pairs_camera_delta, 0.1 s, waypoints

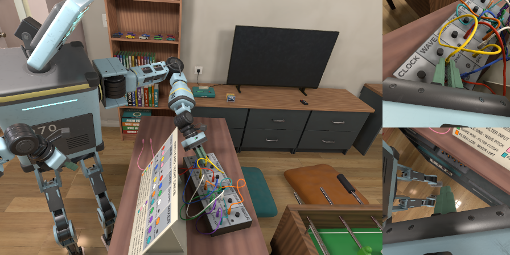R -415 137 824, 28 50 82, 77 39 -50, 0. L 59 150 1065, 45 89 -7, -74 33 -59, 8. Base. Camera 781, 7 -83 -55

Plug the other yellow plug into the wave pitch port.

R: position x=+0 y=+0 z=+0 rotation rx=+0.4 ry=-0.3 rz=+0.0 grip=+1 | L: position x=+0 y=+3 z=+2 rotation rx=+0.3 ry=-0.6 rz=+0.3 grip=-8 | base forward=+0 left=+0 turn_left=+0.0
